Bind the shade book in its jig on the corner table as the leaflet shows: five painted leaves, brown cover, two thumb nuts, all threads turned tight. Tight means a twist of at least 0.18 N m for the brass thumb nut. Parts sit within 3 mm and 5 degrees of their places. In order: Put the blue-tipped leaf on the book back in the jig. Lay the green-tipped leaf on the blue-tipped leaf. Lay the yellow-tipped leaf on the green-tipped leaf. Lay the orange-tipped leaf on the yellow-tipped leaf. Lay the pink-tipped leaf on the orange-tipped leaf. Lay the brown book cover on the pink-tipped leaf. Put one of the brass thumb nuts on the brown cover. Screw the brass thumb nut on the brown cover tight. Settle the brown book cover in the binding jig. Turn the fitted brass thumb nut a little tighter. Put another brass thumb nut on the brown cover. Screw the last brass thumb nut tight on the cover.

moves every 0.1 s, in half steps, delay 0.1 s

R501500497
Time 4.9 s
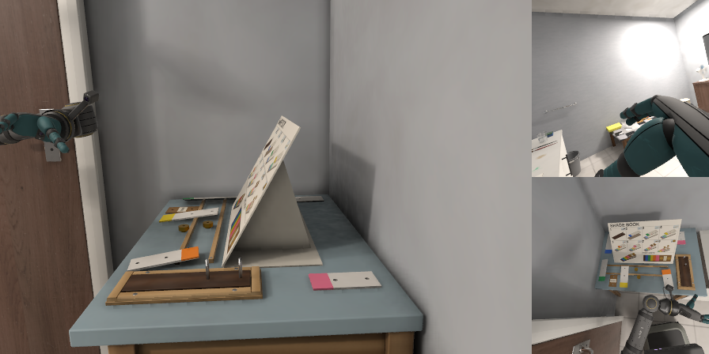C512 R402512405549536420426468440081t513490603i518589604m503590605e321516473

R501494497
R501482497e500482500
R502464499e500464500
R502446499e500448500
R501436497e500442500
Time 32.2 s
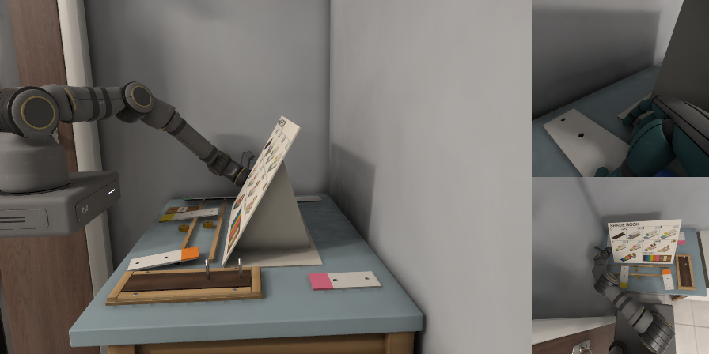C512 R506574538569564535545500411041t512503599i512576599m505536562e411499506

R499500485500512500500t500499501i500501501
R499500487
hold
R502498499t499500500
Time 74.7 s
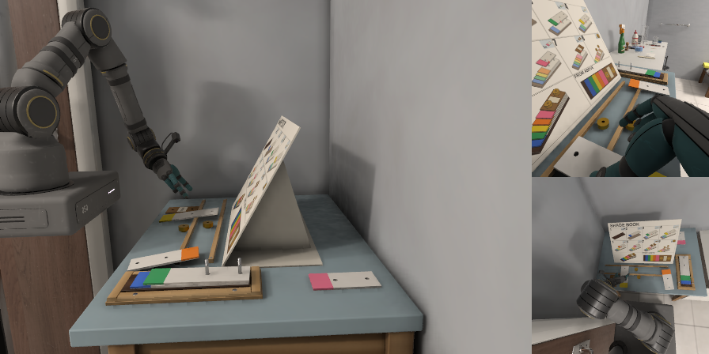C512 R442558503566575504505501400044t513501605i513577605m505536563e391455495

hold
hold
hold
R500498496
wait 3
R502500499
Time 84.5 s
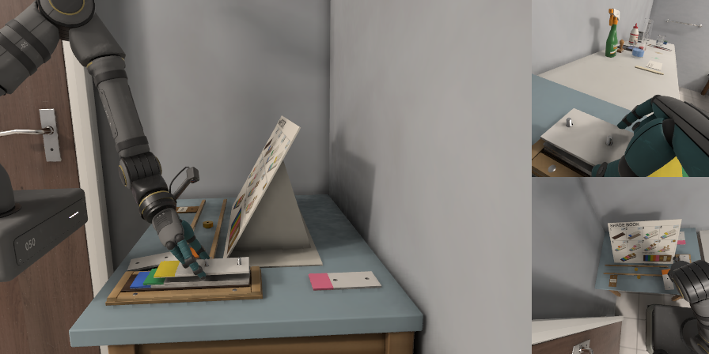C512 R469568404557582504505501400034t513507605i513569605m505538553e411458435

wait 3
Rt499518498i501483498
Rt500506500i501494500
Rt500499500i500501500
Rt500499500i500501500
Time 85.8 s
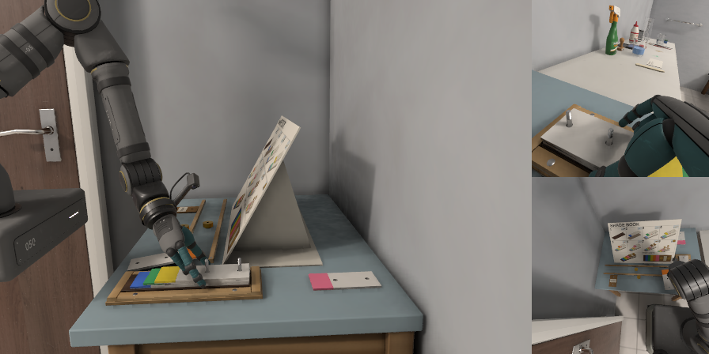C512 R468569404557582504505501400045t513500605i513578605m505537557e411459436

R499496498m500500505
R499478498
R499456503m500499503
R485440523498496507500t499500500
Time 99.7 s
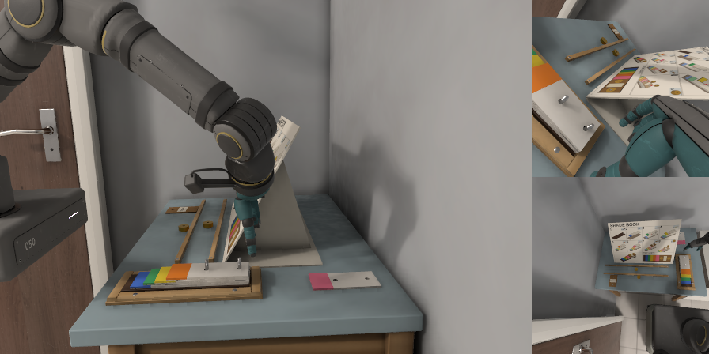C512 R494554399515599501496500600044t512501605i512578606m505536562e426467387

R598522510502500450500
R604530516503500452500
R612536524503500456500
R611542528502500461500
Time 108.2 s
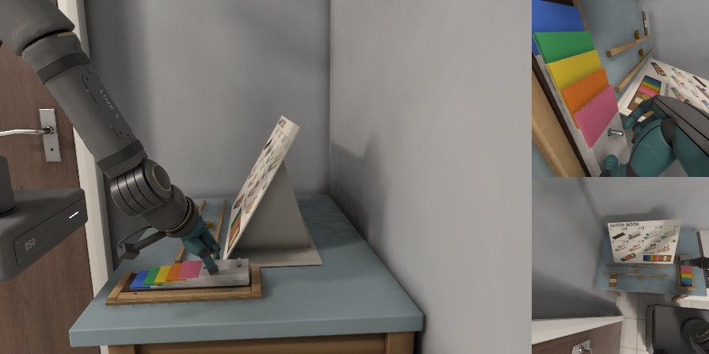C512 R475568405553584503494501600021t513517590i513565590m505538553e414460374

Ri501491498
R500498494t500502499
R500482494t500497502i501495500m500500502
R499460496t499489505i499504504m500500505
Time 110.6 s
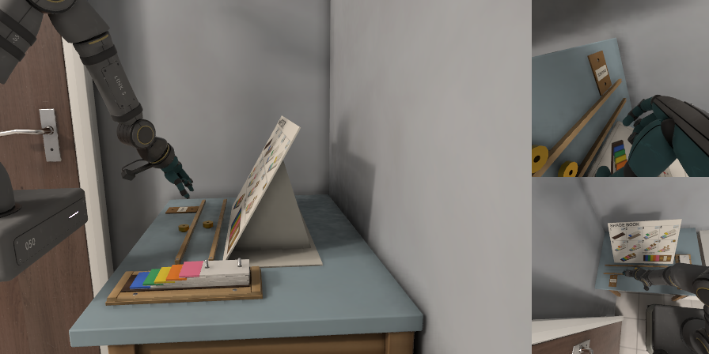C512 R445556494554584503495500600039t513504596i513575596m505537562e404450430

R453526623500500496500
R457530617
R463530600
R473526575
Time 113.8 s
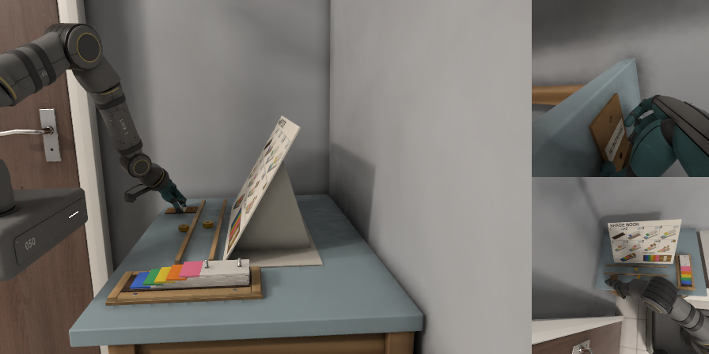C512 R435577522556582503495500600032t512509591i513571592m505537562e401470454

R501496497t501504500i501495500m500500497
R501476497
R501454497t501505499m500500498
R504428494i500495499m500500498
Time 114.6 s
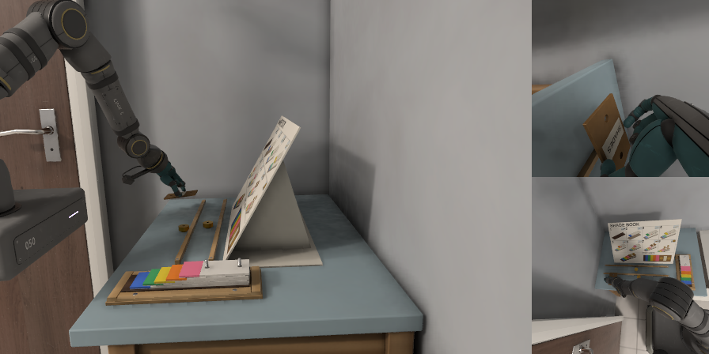C512 R437562516556583503495500600031t513510592i513570593m505537557e399458445

R550474372500502506500
R550480368500500506500t500509498i501490498m500500498
R550482368498500507500t501510498i501490497m500500498
R550482368498500507500t501509498i500492498m500500498
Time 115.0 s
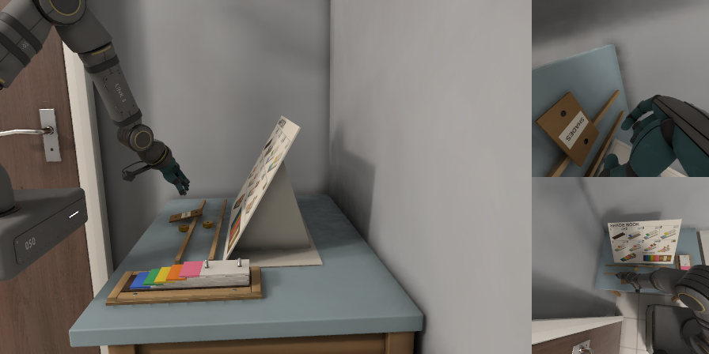C512 R445558495554584503495499600018t513518590i514561591m505537555e405451429

R542484386t501499500i500497501m500500507
R527490425t500497501i500497502
Rt500499501i500497502
Rt500502501i500496501
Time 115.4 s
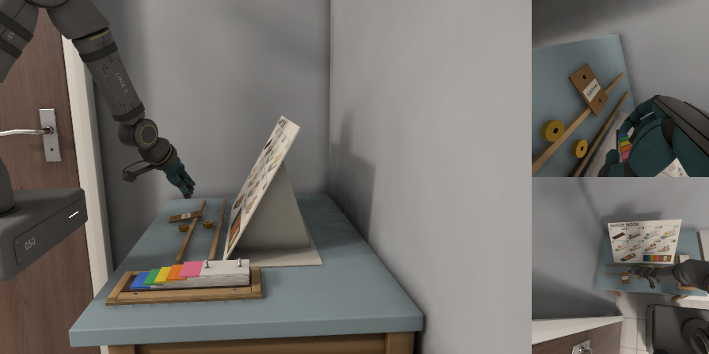C512 R451556480552585503495500600015t514519590i514555592m505537561e408448418

Rt501504500i501495500
Rt501505500i501495500
Ri501495500
Rt500504500i500495500
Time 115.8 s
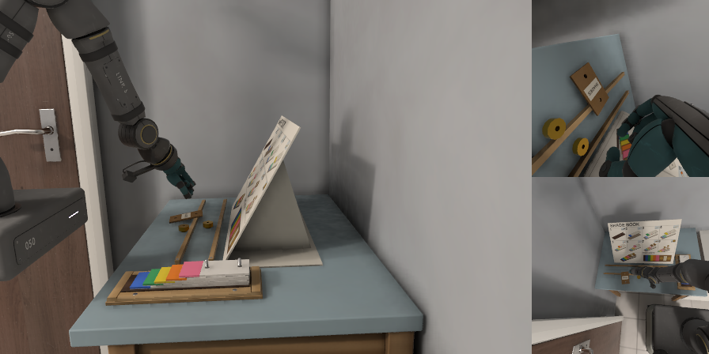C512 R451556480552585502495500600007t514524591i515550592m505537562e408448418

Rt500503500i500495500
Rt500503500i500495500
Rt500503500i501495500
Rt500504500
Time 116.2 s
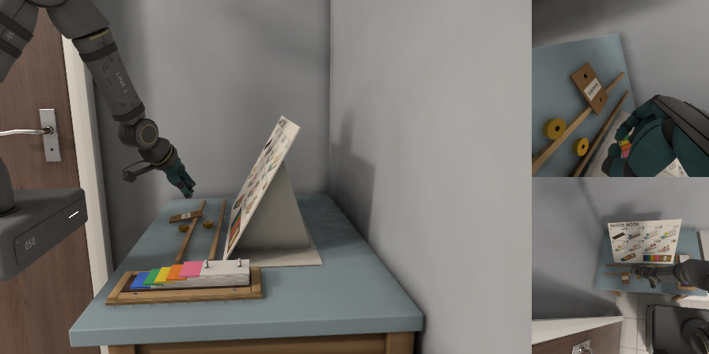C512 R451556480552585502496500600001t515527591i516544592m506537562e408448418

Rt500504500
Rt500501502i499502503
Rt500491509i497515511
Rt500474514i496533514
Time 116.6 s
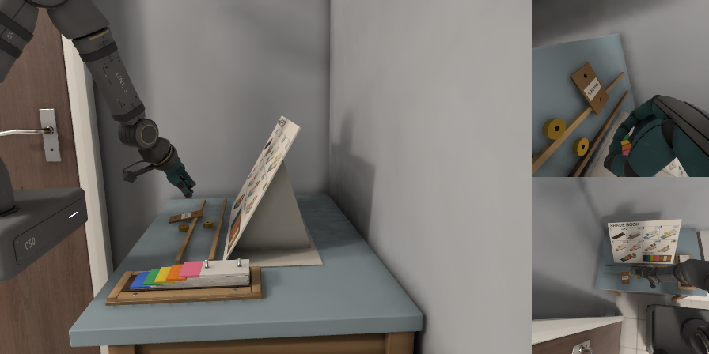C512 R451556480552585502495500600000t515529593i515546596m505537562e408448418

Rt498466511i496541508
Rt499471505i499530502
Rt499481499i501515498
Ri501506498
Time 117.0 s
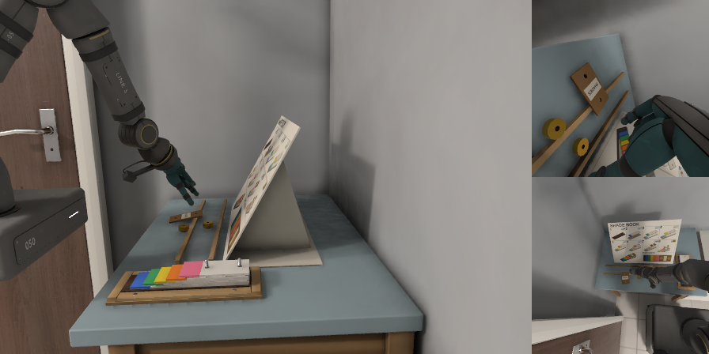C512 R451556480552585502495500600055t513494605i512586605m505537562e408448418

Rt500495499
Rt499497499
R497500503t499507501i500497501
R489506521500494496500t500512501i500495500
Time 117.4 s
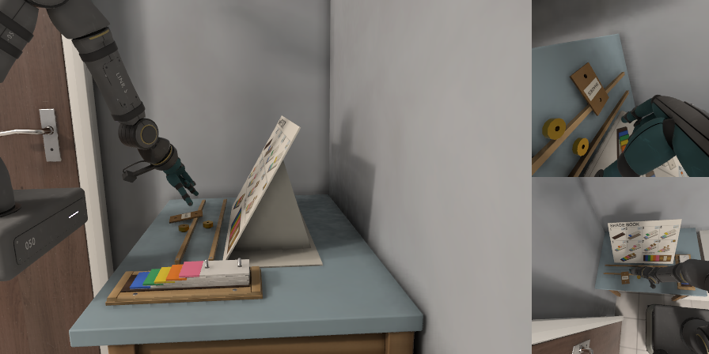C512 R451556480552586502496500600058t513490603i513585605m505537562e408448418

R477512547500490489500t500511501
R464520576500484483500t500504501i500497500
R456524594499482479500i500497500
R457524589497482482500t500498500
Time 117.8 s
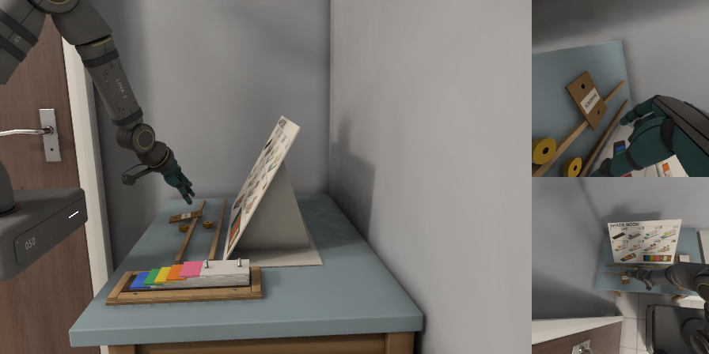C512 R446559491558581506488501599046t513500605i513580606m505537562e407451427

R465518571499484485500
R480510542t500499499
Rt500502500
Ri500496500
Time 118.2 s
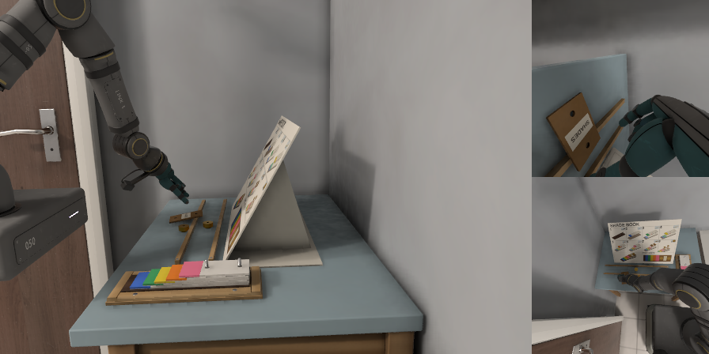C512 R442561501562578510481503598046t513499605i513578606m505537562e406454434

Rt500501500i500500499
Rt500503500i500496500
Rt500511500i500491500m500500498
Rt500500499i500502500m500500501
Rm500500501
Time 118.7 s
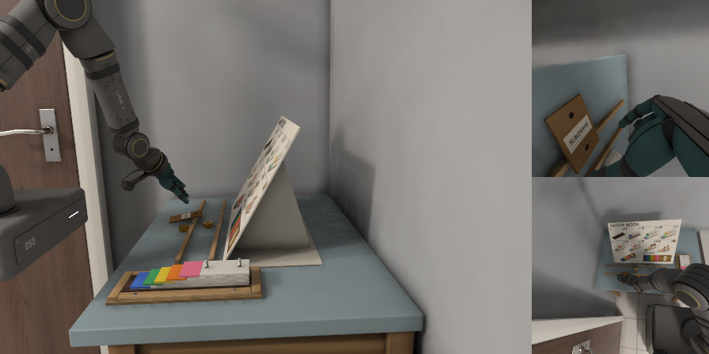C512 R441561501562577510481503598036t513506605i513571605m505537561e406454434

R500498500
Rt500497500
hold
hold
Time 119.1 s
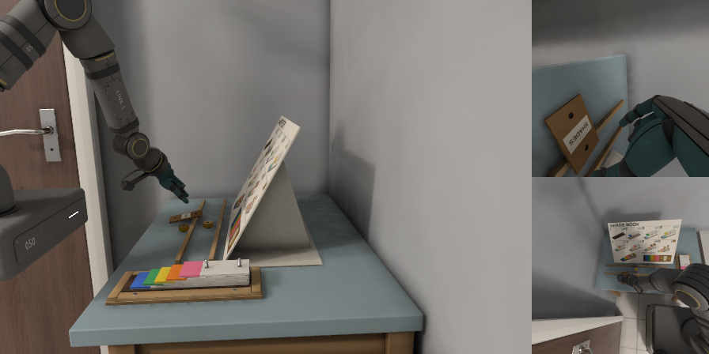C512 R441561501562577510481502598044t513501604i513577605m505537563e406454434

R501498497
hold
R501508497499500498500
R501526497
R501544497
R503556497
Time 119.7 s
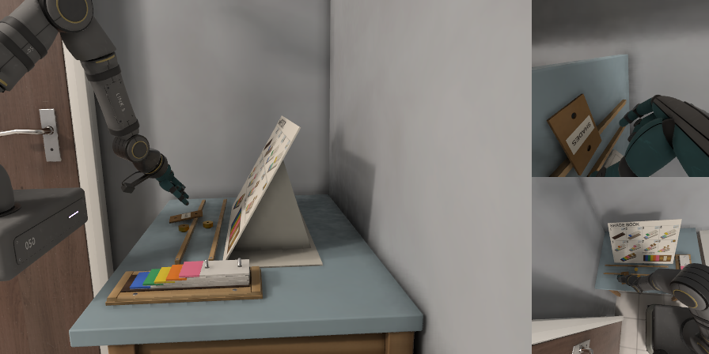C512 R441564501563577510481503598044t512501604i513578605m505537563e407456436

R503554497
R501546497
R499532498
hold
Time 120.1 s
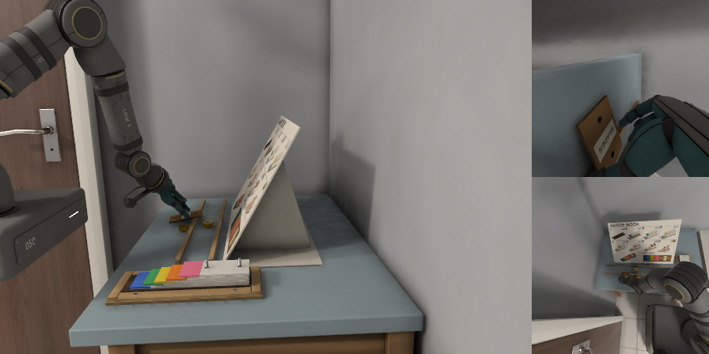C512 R442573501563577510481503598044t512501604i513578605m505537563e411462440

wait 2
Rt500501500i500498500
Rt500505500i500494500
hold
Rt500505500i500494500
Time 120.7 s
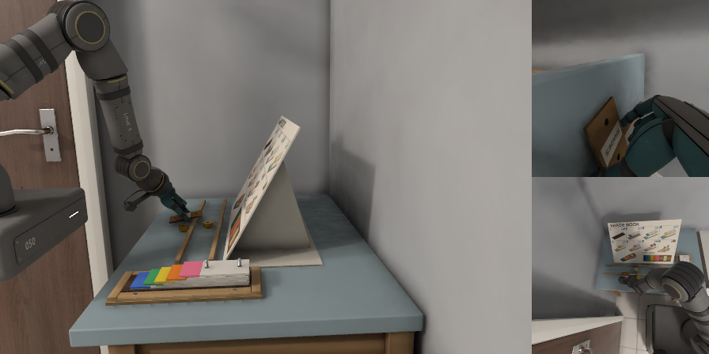C512 R442573501563577510481503598040t513503604i513574605m505537563e411463440

Rt500504500i500494500
Rt500499500i500499500
Rt501508500i501491500m500500499
Rt501517499i501484498m500500497
Rt502524498i502478497
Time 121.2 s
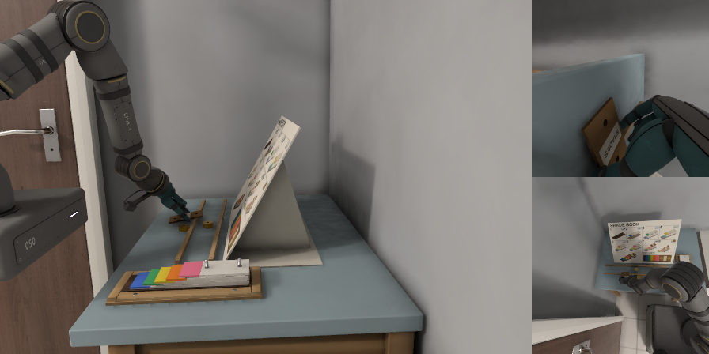C512 R442573501563577510481503598036t513505604i513570605m505537562e411463440

R501484497t501522498m500500497
R501462497t501524497i502477496m500500497
R505438492
R510420481501502502500m500500497
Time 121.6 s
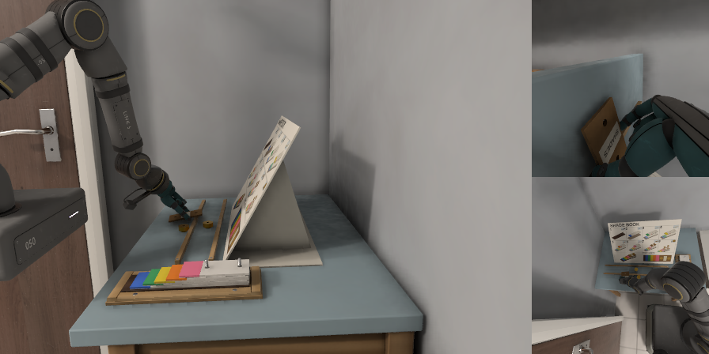C512 R442570501563577510481503598034t513506605i513569605m505537558e409459438

R520424452500506506500
R535440418500510511500
R546458390501514515500m500500498
R554468377500514517500
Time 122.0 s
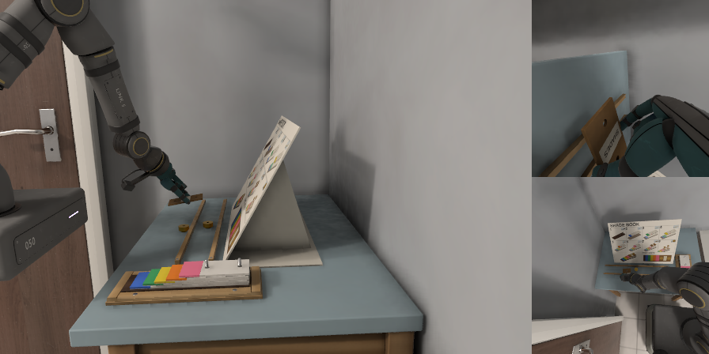C512 R445559492561579508484502599034t513507605i513569605m506537556e406450426

R554472372500514517500
R554474371500514517500m500500498
R550480368501512515500
R545484365501510513500e496492394
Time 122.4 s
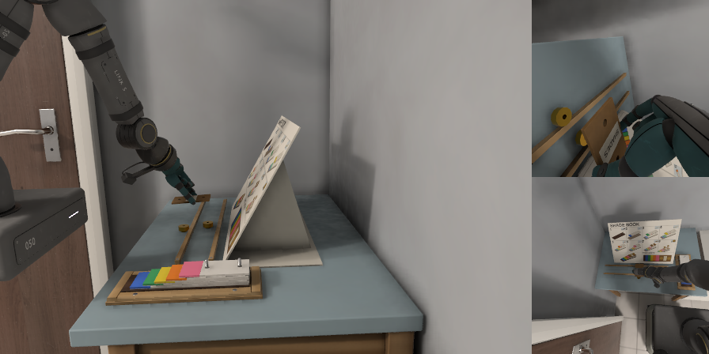C512 R454554471553585504492501600034t513507605i513569605m506537554e407446409

R540490363
R537494362
R533496361
R531498362499500503500
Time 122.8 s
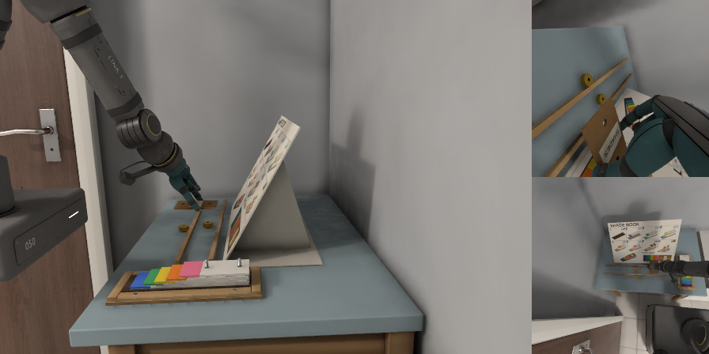C512 R460552448550587502496500600034t513507605i513569605m506537553e405445394

R534498363
R541498365
R549498370499498498500
R562496380499498496500
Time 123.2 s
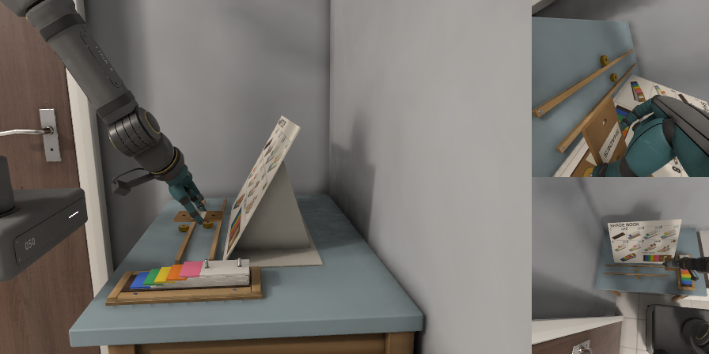C512 R466552426549587502496500600034t513507605i513569605m506537553e403446388

R563496397498498494500
R559494418
R540496446499500496500
R522498473
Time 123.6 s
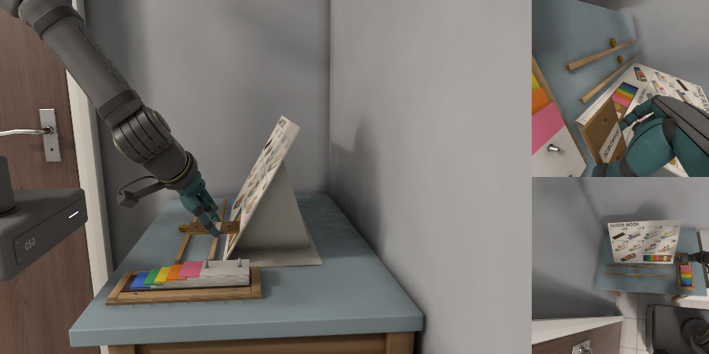C512 R476551409551586502494501600034t513507605i513569605m506537553e407449384

hold
hold
hold
hold
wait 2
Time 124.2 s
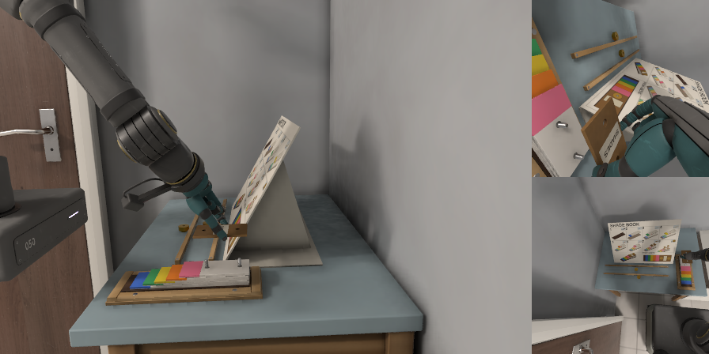C512 R478551407552586502495501600034t513507605i513569605m506537553e407450383

R501500502
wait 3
R499502498
R502522493
R501542487501498502500
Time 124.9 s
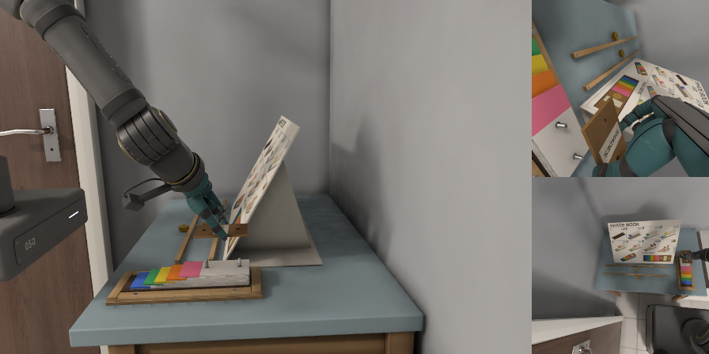C512 R478551407552586502495501600034t513507605i513569605m506537553e407450383

R503550484
R501546487
R500534494
R499524498
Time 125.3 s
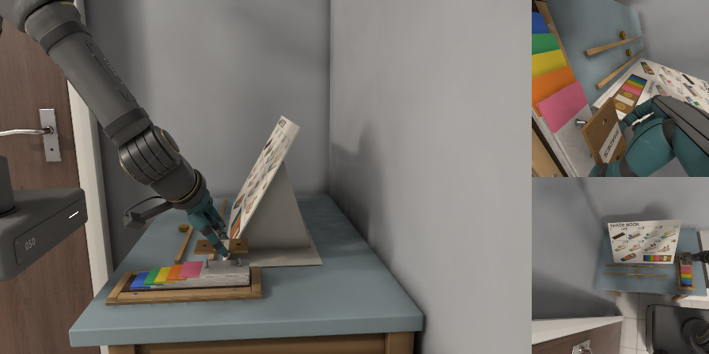C512 R478559405551586503494500600034t513507605i513569605m506537553e412455379

R500518500
R500516500
R502516499e505512485
R500514500
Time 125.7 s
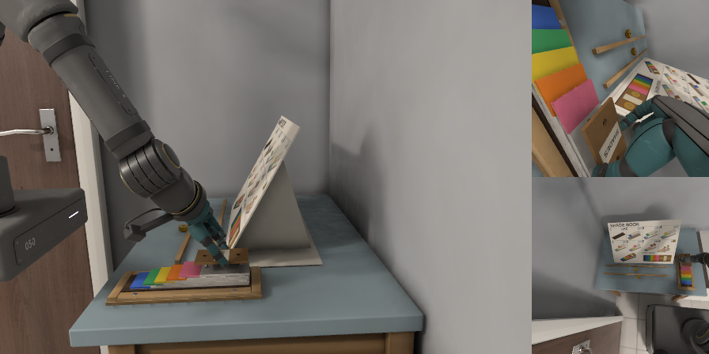C512 R478562405551586503494501600034t513507605i513569605m506537553e413457378

R502510499
hold
R500502500
hold
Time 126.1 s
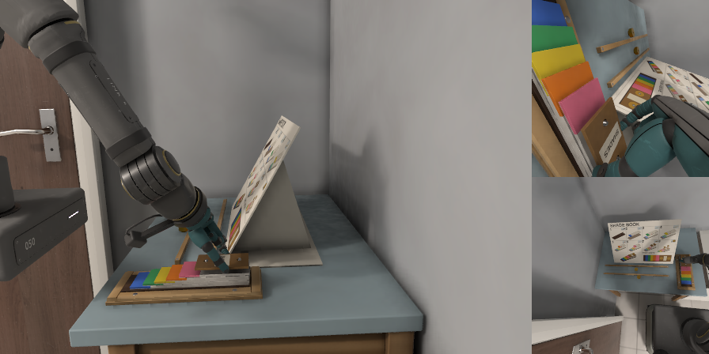C512 R478564405551586503494501600034t513507605i513569605m506537553e414458376

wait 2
R500506500
R500512500
R500512500
hold
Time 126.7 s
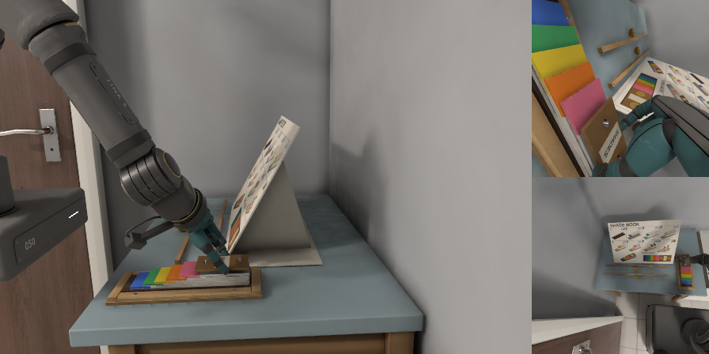C512 R478565405551586503494501600034t512507605i513569605m506537553e414459376

hold
Rt502518498i502483498m500501500
Rt501506500i501494500m500501500
Rt500499500i500501500m500499500
Rt500499500i500501500m500499500
Rt500498500i500502500
Rt500498500i500502500
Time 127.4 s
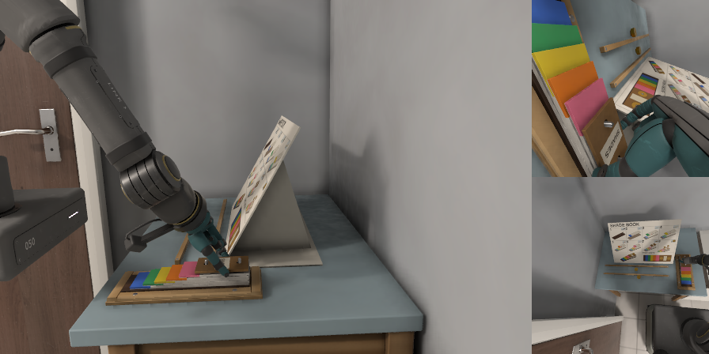C512 R478566405551586503494501600037t512505605i513571605m506537553e414459376

Rt501495500i500507500m500500501
Ri500506500m500500505
Rt501498500i500504500m500499506
Rm500499506
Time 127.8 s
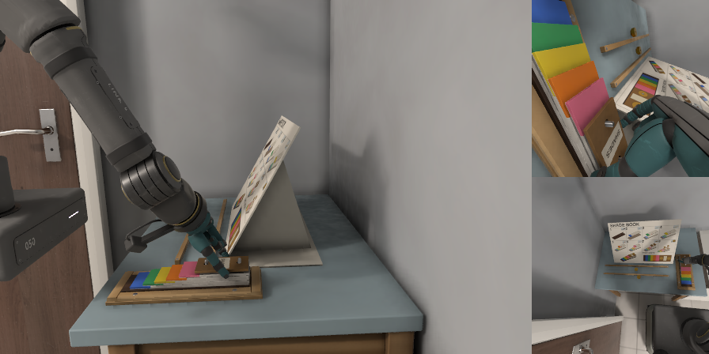C512 R478566405551586503494501600044t512500605i513577605m506536556e414459376

R500496500m500500505
R497476499
R493454498
R485438499
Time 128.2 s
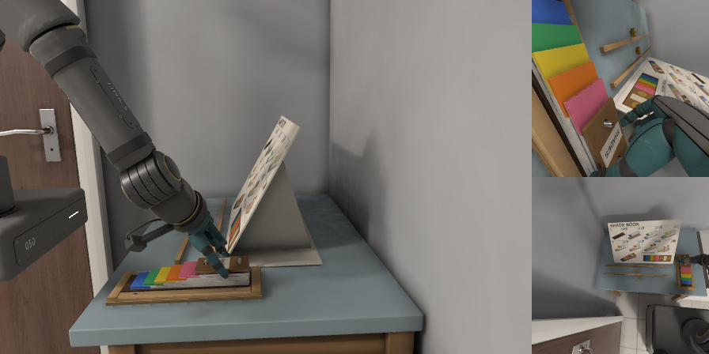C512 R478564405551586502494501600044t513501605i513578605m506536561e413457377

R478440500
R480458499
hold
hold
